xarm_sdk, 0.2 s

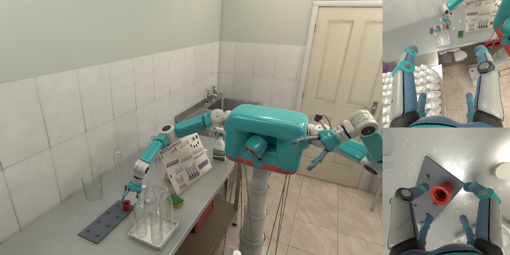R 484 -613 80, 18 -29 -94, 25 94 -24, 86, tips 0 -50 123, 50 0 123, 0 50 123, -50 0 123. L 456 226 577, 7 -74 -67, -86 -39 34, 126, tips 0 73 123, 73 0 123, 0 -73 123, -73 0 123. Base. Camera 1435 246 1041, -82 -41 -39, -45 89 1
right.set_servo_cartesian([484.2, -612.7, 80.3, -165.9, 14.1, 168.8])
right.set_gripper_position(579)
right.move_thumb(0.0, -49.5, 123.0)
right.move_index(49.7, 0.0, 122.9)
right.move_middle(0.0, 49.8, 122.8)
right.move_ring(-49.5, 0.0, 123.2)
left.set_servo_cartesian([456.5, 226.3, 576.9, 152.9, -41.5, -46.7])
left.set_gripper_position(850)
left.move_thumb(0.0, 72.7, 123.1)
left.move_index(72.8, 0.0, 123.1)
left.move_middle(0.0, -72.8, 123.1)
left.move_ring(-72.8, 0.0, 123.1)
base.move(0.0, 0.0, 0.0)

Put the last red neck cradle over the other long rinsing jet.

right.set_servo_cartesian([480.1, -613.9, 58.9, -165.9, 14.1, 168.8])
right.set_gripper_position(580)
right.move_thumb(0.0, -49.4, 123.0)
right.move_index(50.0, 0.0, 122.9)
right.move_middle(0.0, 50.1, 122.8)
right.move_ring(-49.8, 0.0, 123.1)
left.set_servo_cartesian([456.2, 226.3, 577.0, 152.9, -41.6, -46.7])
